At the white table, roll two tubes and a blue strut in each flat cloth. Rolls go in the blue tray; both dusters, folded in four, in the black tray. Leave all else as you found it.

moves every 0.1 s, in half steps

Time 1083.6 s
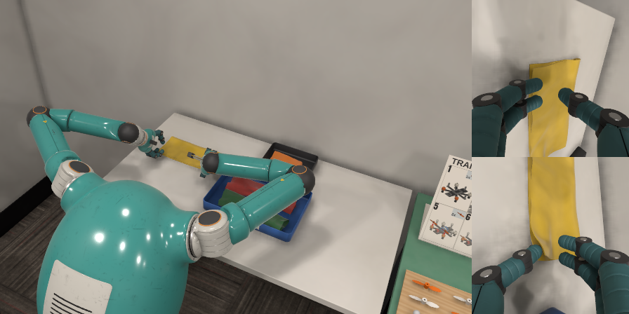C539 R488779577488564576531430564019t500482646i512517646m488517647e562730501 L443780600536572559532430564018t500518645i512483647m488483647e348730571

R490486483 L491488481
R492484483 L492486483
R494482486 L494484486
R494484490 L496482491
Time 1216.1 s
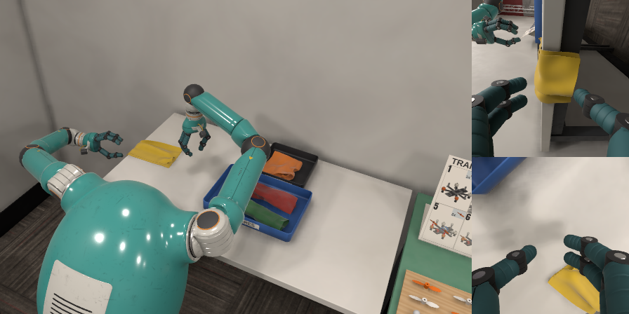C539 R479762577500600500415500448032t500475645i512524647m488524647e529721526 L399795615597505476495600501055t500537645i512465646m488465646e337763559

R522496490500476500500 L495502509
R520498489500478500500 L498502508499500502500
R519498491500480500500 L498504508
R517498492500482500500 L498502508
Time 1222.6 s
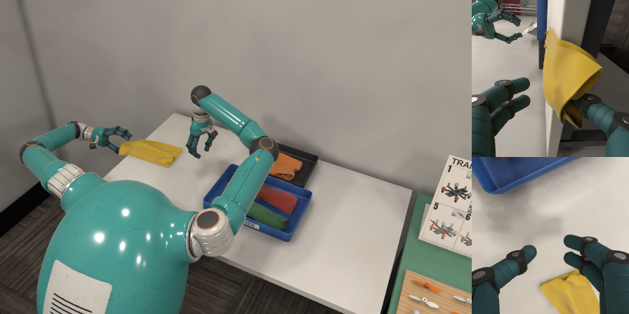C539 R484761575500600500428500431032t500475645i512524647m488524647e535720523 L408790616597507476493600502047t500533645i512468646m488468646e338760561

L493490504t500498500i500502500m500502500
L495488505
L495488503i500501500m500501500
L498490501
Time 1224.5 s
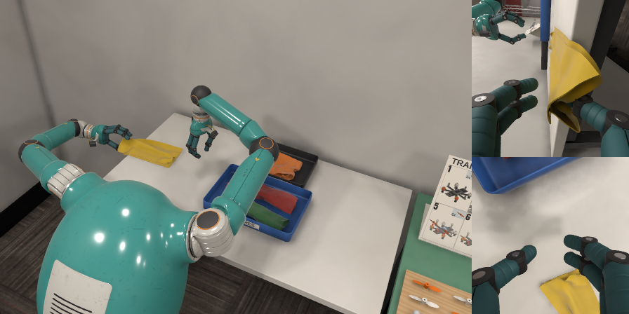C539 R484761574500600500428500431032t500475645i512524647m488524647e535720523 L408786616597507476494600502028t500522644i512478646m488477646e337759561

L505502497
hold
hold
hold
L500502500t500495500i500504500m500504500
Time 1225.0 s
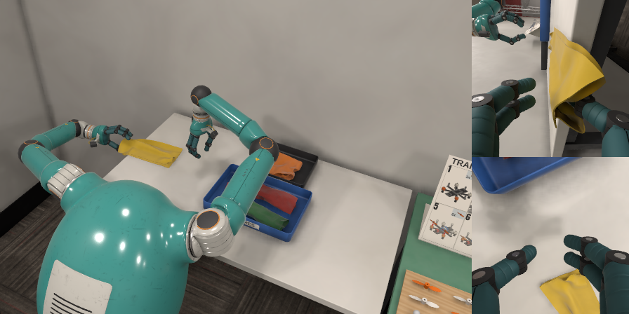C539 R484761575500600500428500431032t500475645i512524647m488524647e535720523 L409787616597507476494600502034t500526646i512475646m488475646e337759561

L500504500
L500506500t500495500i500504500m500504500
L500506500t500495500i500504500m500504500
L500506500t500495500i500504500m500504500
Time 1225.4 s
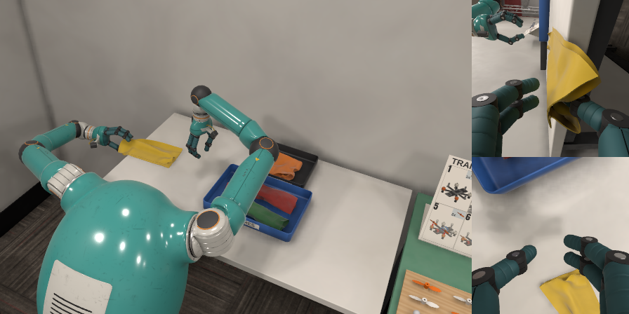C539 R484761575500600500428500431032t500475645i512524647m488524647e535720523 L409788616597507476494600502022t500519646i512480646m488480646e337759561

L499506502t500495500i500504500m500504500
L499506502t500495500i500504500m500504500
L500506500t500495500i500504500m500504500
L500504500t500495500i500504500m500504500
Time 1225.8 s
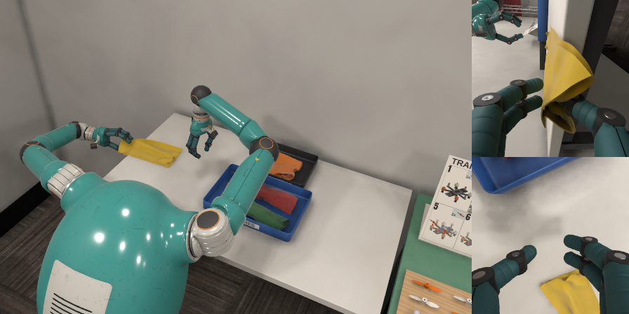C539 R484761575500600500428500431032t500475645i512524647m488524647e535720523 L409789616597507476494600502013t500514646i512484646m488484646e338760561

L498506499t500495500i500504500m500504500
L500506500t500495500i500504500m500504500
L500506500t500495500i500504500m500504500
Lt500495500i500504500m500504500
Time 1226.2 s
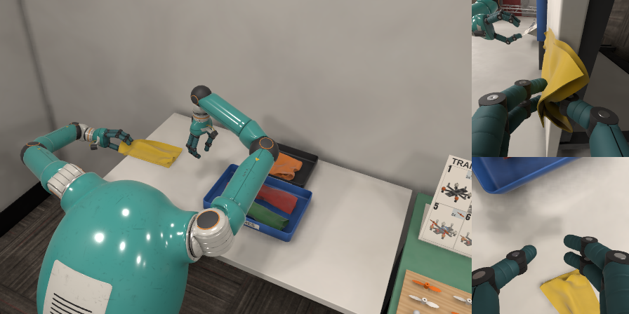C539 R484761575500600500428500431032t500475645i512524647m488524647e535720523 L409790616597507476494600502003t500508646i512488646m488488646e338761561

Lt500495500i500504500m500504500
Lt500495500i500505500m500504500
Li500505500m500505500
Lt500498499i500506500m500506500
Li500507499m500507499
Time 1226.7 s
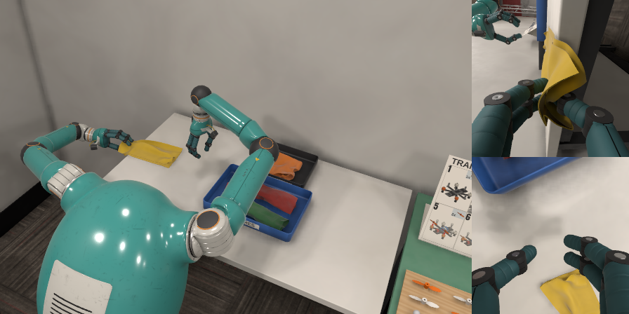C539 R484761575500600500428500431032t500475645i512524647m488524647e535720523 L409790616597507476494600502000t500507647i512491648m488490648e339761561

Li500508498m500509498
Li500508498m500509498
Lt500490496i500507497m500507497
Lt500479490i500514493m500514493
Lt500470483i500521488m500521488
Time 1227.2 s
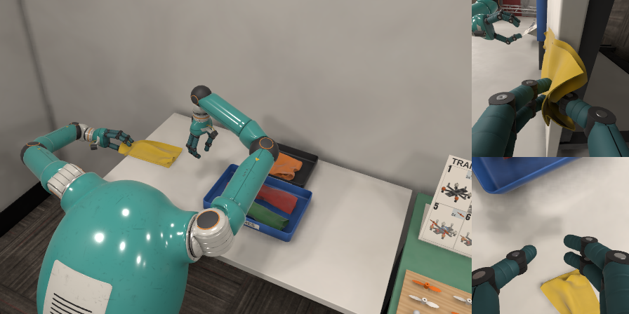C539 R484761575500600500428500431032t500475645i512524647m488524647e535720523 L409790616597507476494600502000t500508647i512494648m488493648e338761561

L500494500501500504500t500470481i500523487m500523487
L500490500504500509500
L498486499507500512500
L498486499506500514500
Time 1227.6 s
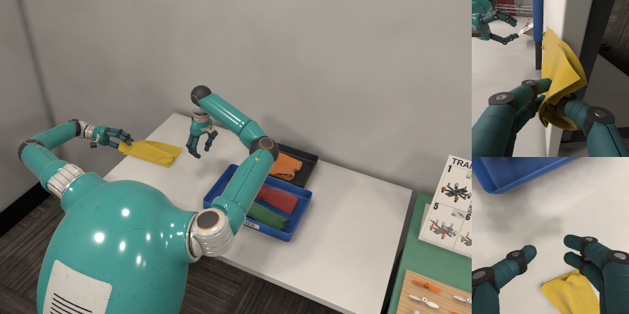C539 R484761575500600500428500431032t500475645i512524647m488524647e535720523 L409789616596513476488599504000t500507647i512495647m488493648e337757561

L498482501506500514500
L498480501508500517500
L498480501510500517500
L498478501509500519500
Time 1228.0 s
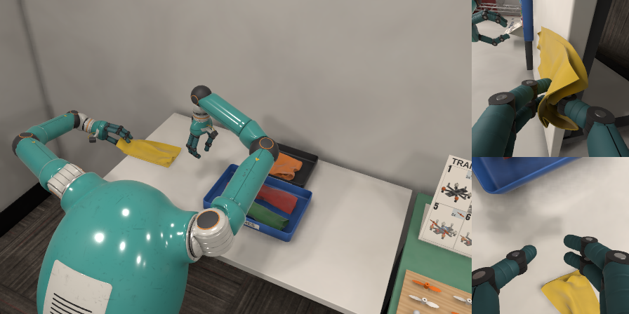C539 R484761575500600500428500431032t500475645i512524647m488524647e535720523 L408785616594525477476597510000t500507647i512495647m488493647e334750560

L498478501509500519500
L498476501509500519500
L496478501509500521500
L495476503510500522500
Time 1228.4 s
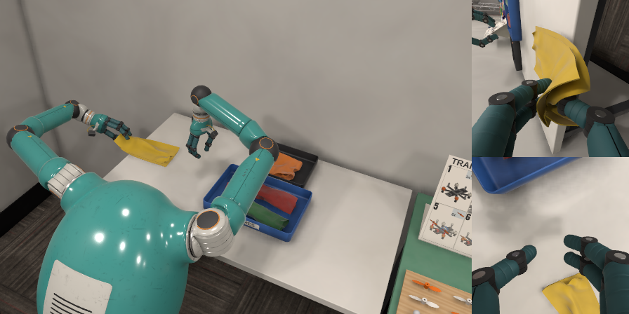C539 R484761575500600500428500431032t500475645i512524647m488524647e535720523 L407781616589541479462591516000t500506647i512495647m488493647e332741559

L495474503510500522500
L495476503511500520500i500522488
L495476503509500519500
L493478504509500521500
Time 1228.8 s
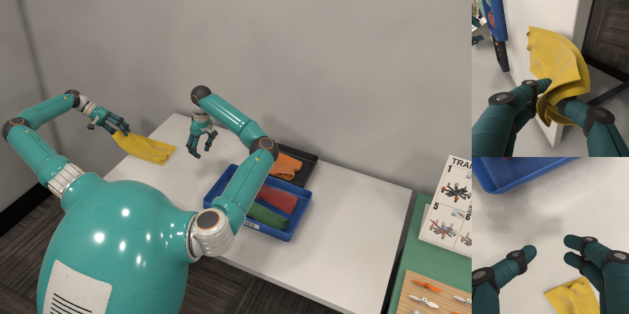C539 R484761575500600500428500431032t500475645i512524647m488524647e535720523 L406776617582555483449583523000t500506647i512495647m488493647e331733558

L493478504509500519500
L493482504509500519500
L493484502509500519500
L491484504510500517500
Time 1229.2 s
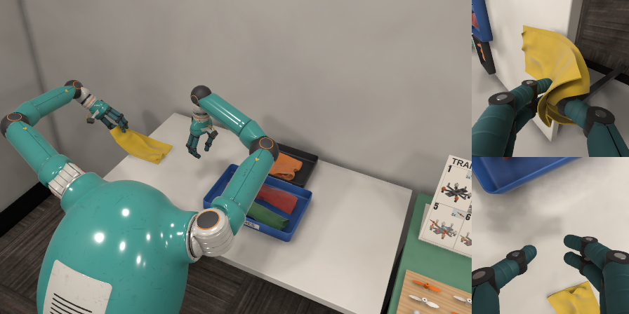C539 R484761575500600500428500431032t500475645i512524647m488524647e535720523 L404772618573567487438573529000t500506646i512495647m488493647e331728557

L491484504508500515500
L493488504506500514500
L492490506505500512500
L493490504506498510500
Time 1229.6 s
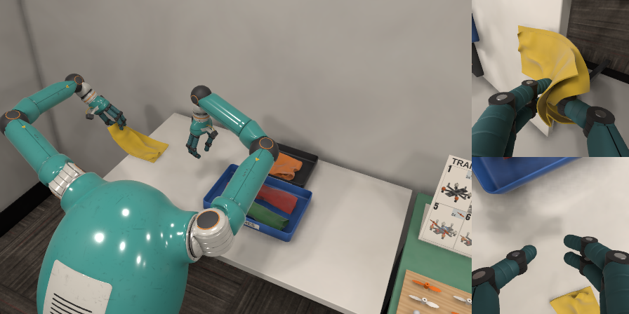C539 R484761575500600500428500431032t500475645i512524647m488524647e535720523 L402769619565575491431564533000t500506646i512495647m488493647e332725557

L495494503
R500500500 L498498501501500502500
hold
hold
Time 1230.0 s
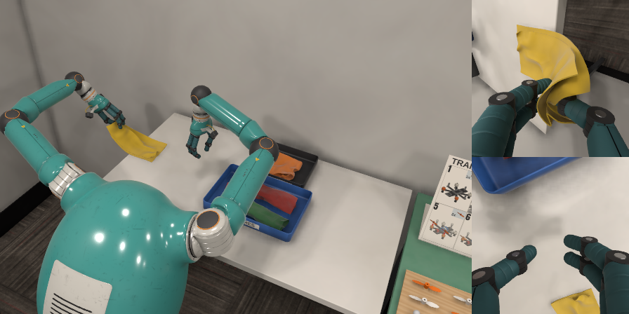C539 R484761575500600500428500431032t500475645i512524647m488524647e535720523 L401769620563577492429562533000t500506646i512495647m488493647e332725557

hold
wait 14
L498500501
L495500503499500502500
L491500504
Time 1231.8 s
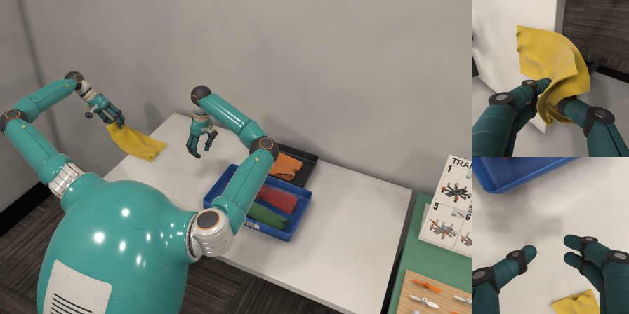C539 R484761575500600500428500431032t500475645i512524647m488524647e535720523 L401769620563578492428561533000t500506646i512495647m488493647e332725557

L489500503501500502500
L488498505
L488498505501500502500
L490500507
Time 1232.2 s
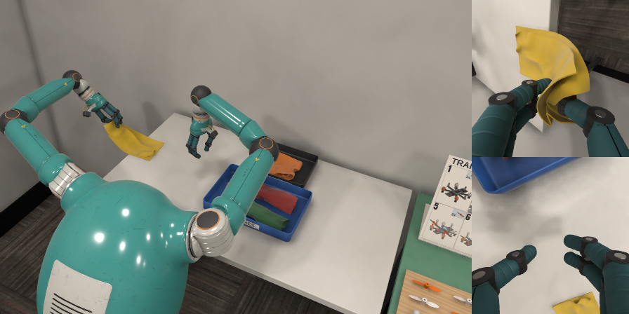C539 R484761575500600500428500431032t500475645i512524647m488524647e535720523 L398769621562578493428560534000t500506646i512495647m488493647e332724557

L490500506
L491500504499500502500
L491500504501500502500
hold
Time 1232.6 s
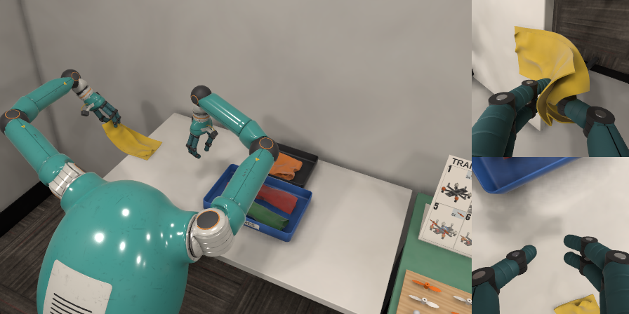C539 R484761575500600500428500431032t500475645i512524647m488524647e535720523 L396769622561579493427559534000t500506646i512495647m488493647e332725557

hold
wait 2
L505498497501500504500
L509496496504500509500
L514494494505500512500
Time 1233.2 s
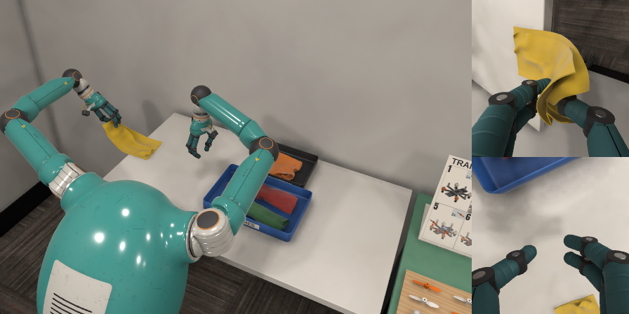C539 R484761575500600500428500431032t500475645i512524647m488524647e535720523 L397768622558581494425556535000t500506646i512495647m488493647e332724557

L515494492507500512500
L515496492508500515500
L517496492508500517500
L519496493508498517500
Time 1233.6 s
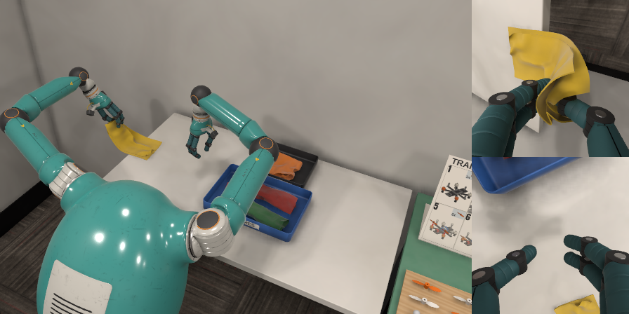C539 R484761575500600500428500431032t500475645i512524647m488524647e535720523 L400767620549587499420546538000t500506646i512495647m488493647e332723557

L519496493510498517500
L519498491509500519500
L520500489509500519500
L519500491509500519500
